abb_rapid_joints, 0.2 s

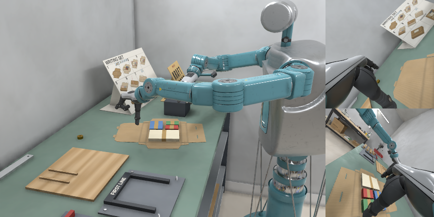R joints 79 35 -70 111 72 -46 5, 492 16 119, 13 31 -94, 36 87 34, 72, tips 15 -12 123, 15 105 124, 6 44 75. L joints 100 45 -96 78 82 -28 12, 703 217 119, 30 -16 -94, -83 43 -34, 72, tips 15 13 123, 15 -106 124, 6 -44 74. Torso joints 254. Base. Camera 336 1349 583, 18 -92 -35, -98 -19 -1
T_ROB_R: MoveAbsJ [79.4,35.1,-69.9,111.3,72.2,-46.4,5.5], vmax, fine, tool0;
T_ROB_R: g_MoveTo 71.9;
T_ROB_R: Set_thumb [15.2,-12.3,123.0];
T_ROB_R: Set_index [15.2,105.4,123.7];
T_ROB_R: Set_middle [6.1,43.9,74.8];
T_ROB_L: MoveAbsJ [100.3,44.9,-95.6,77.8,81.6,-28.3,11.7], vmax, fine, tool0;
T_ROB_L: g_MoveTo 72.4;
T_ROB_L: Set_thumb [14.9,12.6,122.7];
T_ROB_L: Set_index [15.4,-105.9,123.6];
T_ROB_L: Set_middle [6.1,-43.7,74.2];
Set_torso [254.1];
Set_base [0.0,0.0,0.0];

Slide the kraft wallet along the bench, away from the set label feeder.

T_ROB_R: MoveAbsJ [79.2,35.1,-69.9,111.2,72.1,-46.3,5.3], vmax, fine, tool0;
T_ROB_R: g_MoveTo 72.1;
T_ROB_R: Set_thumb [15.0,-12.0,123.1];
T_ROB_R: Set_index [15.1,104.5,124.4];
T_ROB_R: Set_middle [6.1,43.9,74.7];
T_ROB_L: MoveAbsJ [100.1,44.8,-95.7,77.7,81.5,-28.1,11.7], vmax, fine, tool0;
T_ROB_L: g_MoveTo 71.8;
T_ROB_L: Set_thumb [14.9,11.2,123.2];
T_ROB_L: Set_index [15.5,-105.1,123.8];
T_ROB_L: Set_middle [5.8,-43.7,73.9];
Set_base [0.0,0.2,0.0];
